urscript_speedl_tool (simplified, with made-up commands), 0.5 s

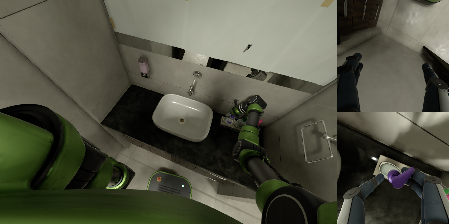R 488 815 465, 19 96 23, 98 -21 7, 37, tips 0 -27 145, 12 27 146, -12 27 146. L -551 833 171, -17 98 11, -5 10 -99, 126, tips 0 75 145, 12 -74 147, -12 -74 146. Base. Camera 955, 0 85 52, 100 0 0

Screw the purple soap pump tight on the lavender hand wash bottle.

right: speedl(in_tool([-0.002, 0.001, 0.000, 0.22, 0.23, -1.05]), a=5)
right: rq_move(192)
right: set_thumb([0.000, 0.008, -0.001])
right: set_index([0.000, -0.004, -0.001])
right: set_middle([0.000, -0.007, -0.001])
left: speedl(in_tool([0.000, 0.000, 0.000, 0.00, 0.00, 0.00]), a=5)
left: rq_move(0)
left: set_thumb([0.000, 0.000, 0.000])
left: set_index([0.000, 0.000, 0.000])
left: set_middle([0.000, 0.000, 0.000])
set_base([0.000, 0.000, 0.000])
